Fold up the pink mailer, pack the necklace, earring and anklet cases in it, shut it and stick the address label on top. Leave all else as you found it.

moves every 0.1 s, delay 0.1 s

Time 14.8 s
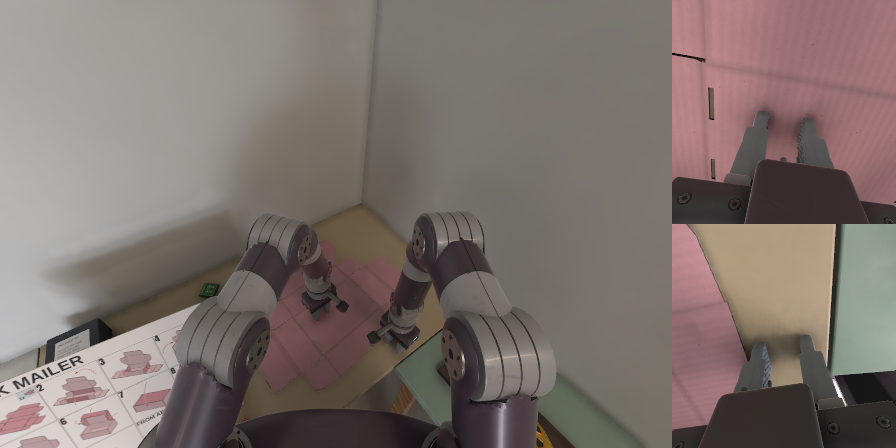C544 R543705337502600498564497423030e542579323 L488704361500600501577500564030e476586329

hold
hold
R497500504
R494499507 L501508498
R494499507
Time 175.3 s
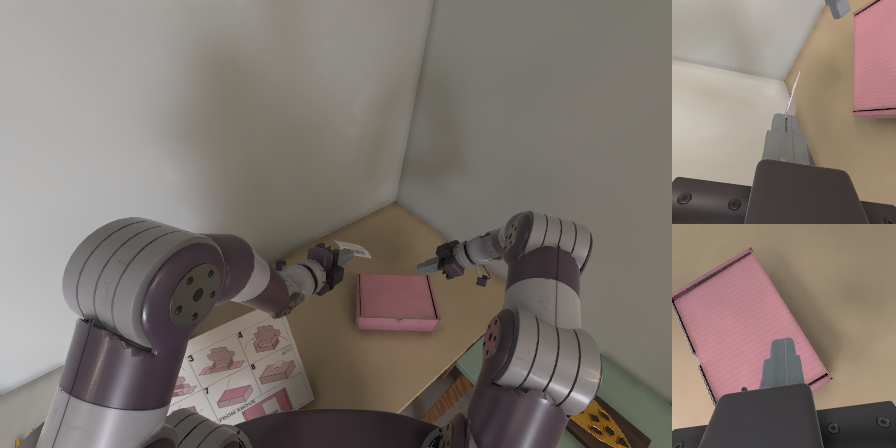C544 R564669378441576527541500591000e576576317 L510630360558537572488592462000e462549285

L545533495505506496500
R499499499 L542536494505506495500
L539538493505506494500
L533541494506505494500
L526543494507504494500
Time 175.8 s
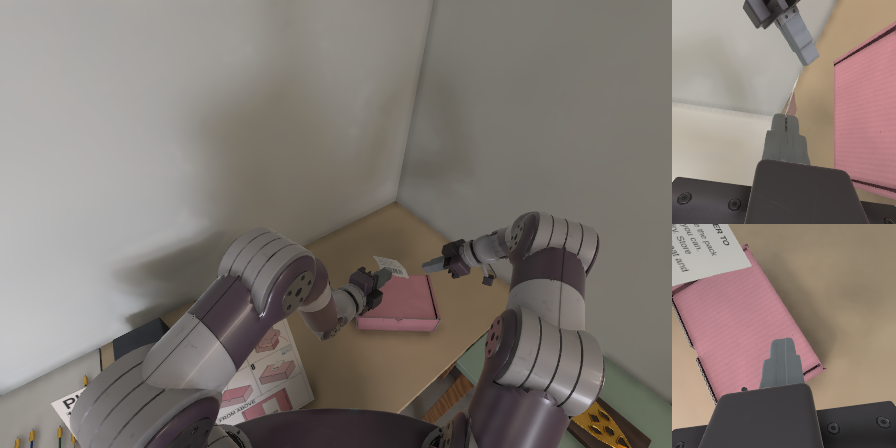C544 R567668378441576527541500591000e577576317 L535649358568526568492595471000e481569300

L516539495507503495500
L507532497505501496500
L501519498503500497500
hold
hold
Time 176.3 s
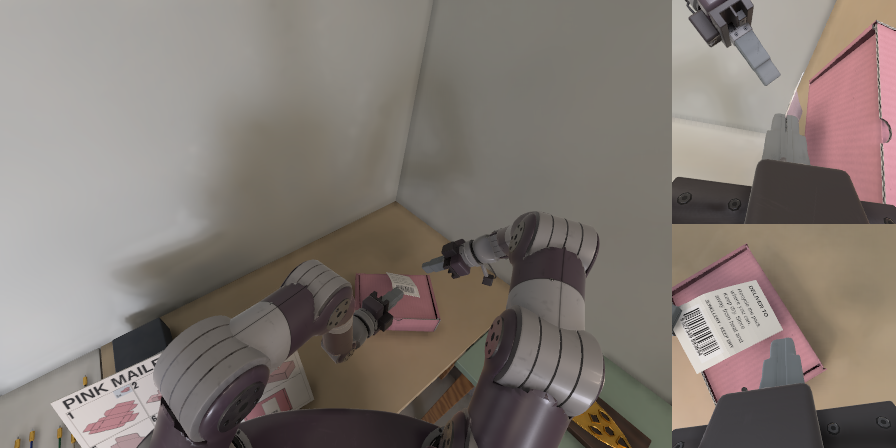C544 R567668377441576527541500591000e577576317 L544667357573514567499598481000e491593306

hold
L499499499
hold
R498499499
R497498499 L498499499
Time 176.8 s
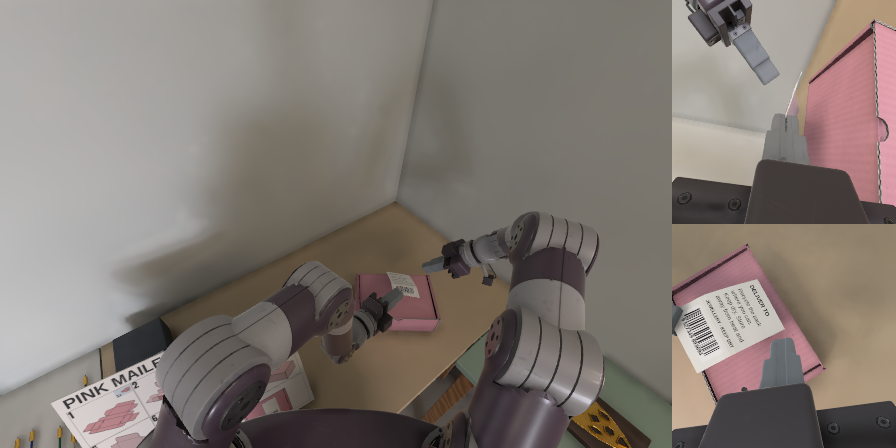C544 R567668378441576527541500591000e577576317 L544668357573514567499598481000e491593306

hold
hold
hold
L502505499499500500500
R498500499 L504511499
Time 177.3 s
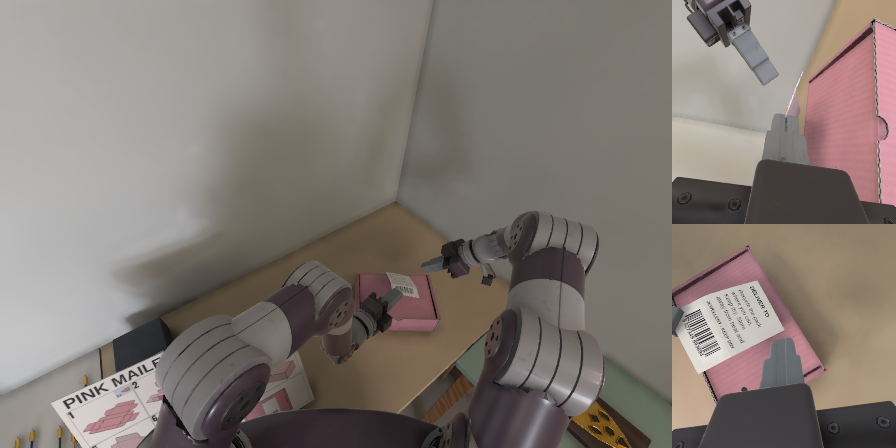C544 R566668378441576527541500591000e577576317 L543668357573514567499598481000e491593307

R488507500 L503513498499501500500
R478515501 L502513497499501500500
R474517502 L500514497499500500500
R474517502 L499514496499500500500
R476517501 L499514496499500500500
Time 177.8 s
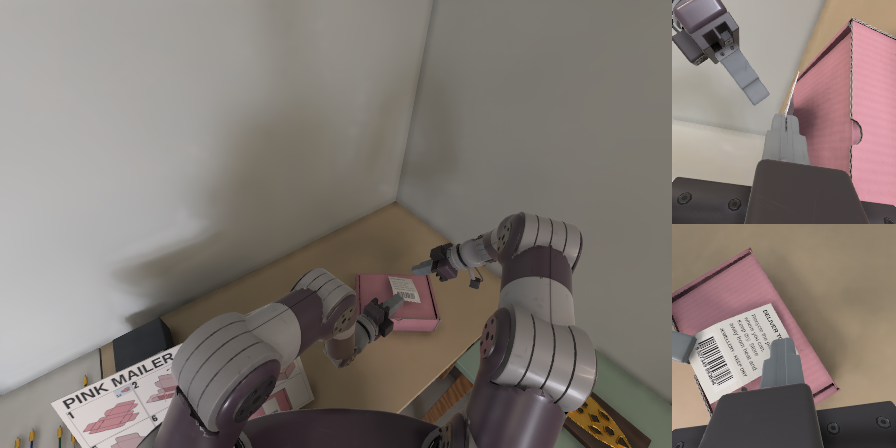C544 R559673378441576526541500591000e573578319 L545675356573515566499598479000e493599307

R479516501500500500500 L499512497499500500500
R486516501 L499507497
R492514500 L499502498
R495512499
R496509499
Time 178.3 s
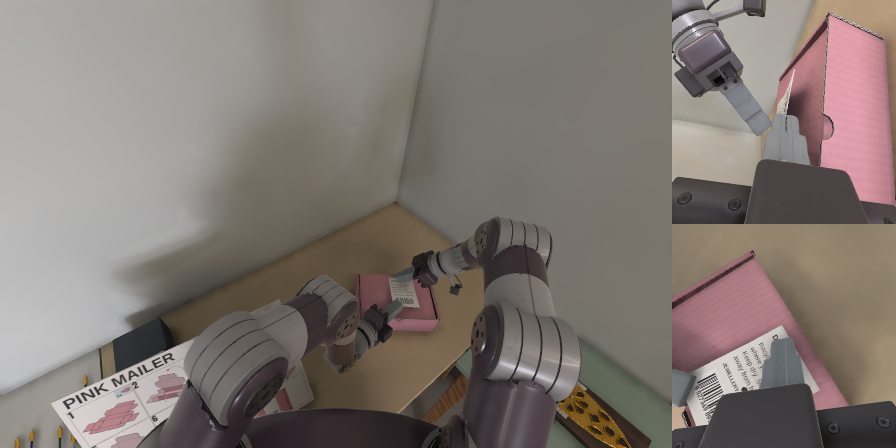C544 R549683379441576526541500591000e569584323 L545681355573516566499597478000e495604308

R498506499500500499500
hold
hold
R498504499 L499497498500500500513
R498503499 L498495497
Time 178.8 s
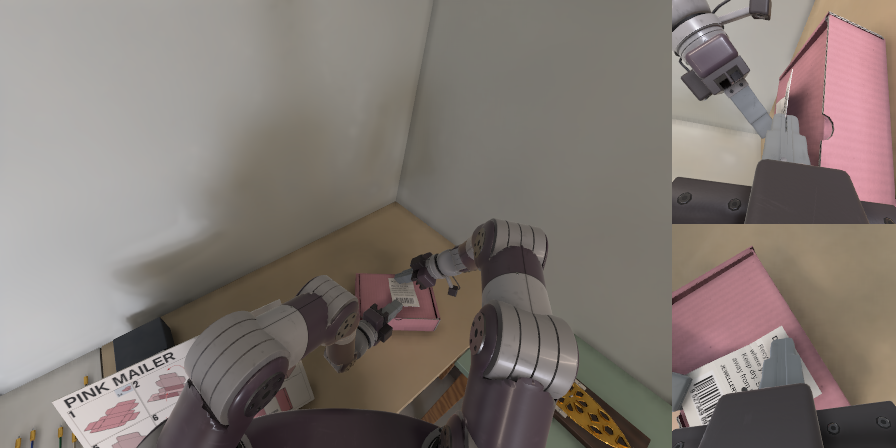C544 R549685380441576526540500591000e569586325 L545681356573516566499597478000e495604308

L494495494
L489496490
L486495488
L485493488498500500500
L485482492492500505500
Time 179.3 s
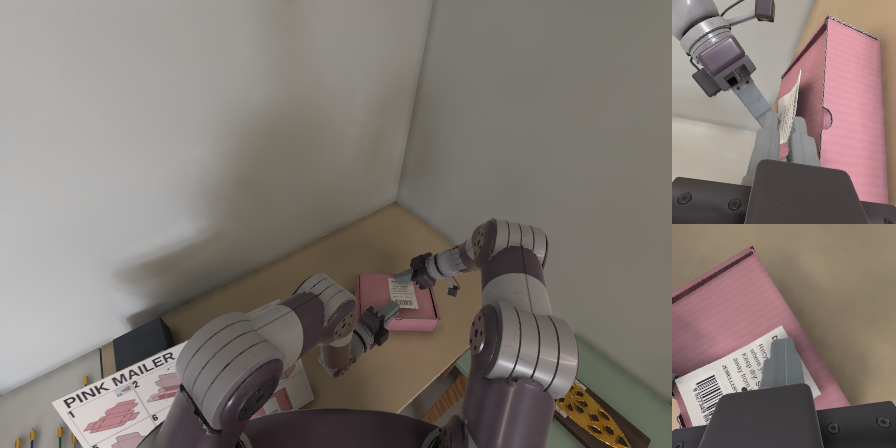C544 R549685380441577526540500591000e569585324 L541679352573516566499597477013e493601307

R498502499 L485471496486500511500
R498496497 L484465502485500513500
R498491494 L483464507487500512500
R498492488 L483464510488500512500
R499498483 L484466510490500511500
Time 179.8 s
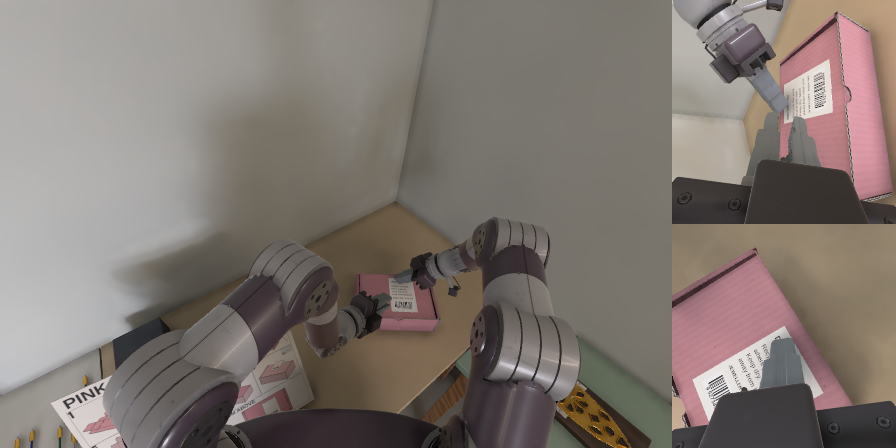C544 R549683378441577526540500591000e568583323 L533664351568542560482589457013e483573302

R499505487 L489478506494500507500
R499509494
hold
hold
R500496498
